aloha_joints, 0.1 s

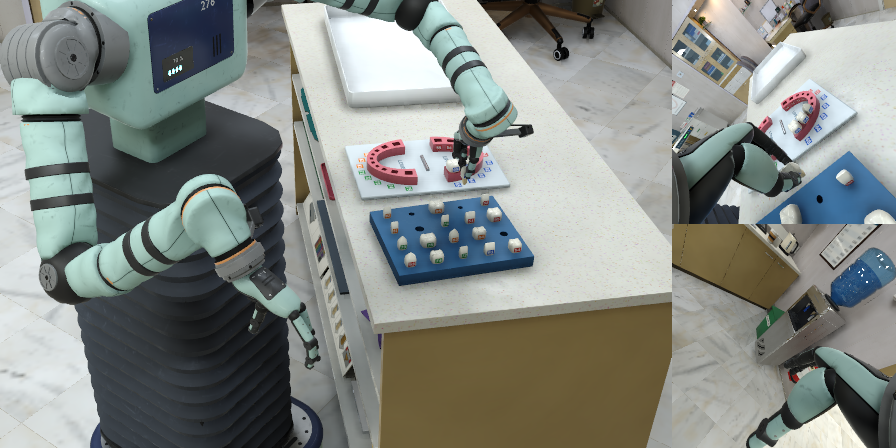R joints 20 23 1 116 57 -116 52, 476 -278 206, -1 0 -100, 100 0 -1, 81, tips 13 -10 103, 18 89 104, 3 90 105. L joints 43 61 -59 87 123 -139 -128, 376 407 97, 0 0 -100, 82 -57 0, 3, tips 13 -27 104, 13 -49 105, 6 -37 55. Torso joints 319. Base. Camera 1051 -946 999, -49 67 -57, 81 59 0
[0.754, 1.058, -1.029, 1.514, 2.148, -2.424, -2.238, 0.04, 0.013, -0.027, 0.104, 0.013, -0.049, 0.105, 0.006, -0.037, 0.055, 0.347, 0.400, 0.018, 2.024, 0.999, -2.016, 0.911, 1.00, 0.013, -0.010, 0.103, 0.018, 0.089, 0.104, 0.003, 0.090, 0.105, 0.319, 0.000, 0.000, 0.000]

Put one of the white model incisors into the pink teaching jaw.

[0.708, 1.151, -0.984, 1.428, 2.217, -2.351, -2.236, 0.00, 0.014, -0.035, 0.102, 0.014, -0.042, 0.103, 0.006, -0.037, 0.055, 0.347, 0.399, 0.018, 2.025, 0.999, -2.017, 0.912, 1.00, 0.013, -0.010, 0.103, 0.018, 0.089, 0.104, 0.003, 0.090, 0.105, 0.319, 0.000, 0.000, 0.000]
